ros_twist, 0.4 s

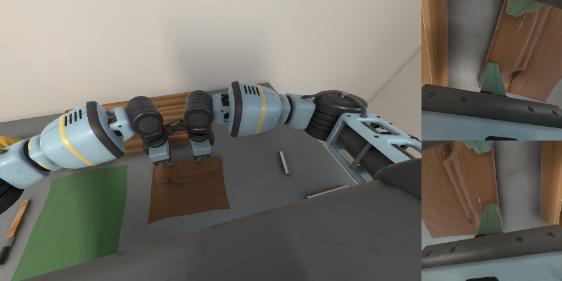R 455 -49 37, 0 8 -100, 100 -1 0, 0. L 465 48 37, 0 -7 -100, -100 1 0, 0. Base. Head -14 52. Camera 160 -19 499, 60 -15 -78, -25 -97 0

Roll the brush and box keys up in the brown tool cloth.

right_twist: {linear: {x: 0.000, y: 0.000, z: -0.008}, angular: {x: 0.00, y: 0.00, z: 0.00}}
right_gripper: {position: 0.000}
left_twist: {linear: {x: 0.001, y: 0.001, z: -0.006}, angular: {x: 0.00, y: 0.00, z: 0.00}}
left_gripper: {position: 0.003}
cmd_vel: {linear: {x: 0.000, y: 0.000}, angular: {z: 0.000}}
head: {pan: 0.00, tilt: 0.00}
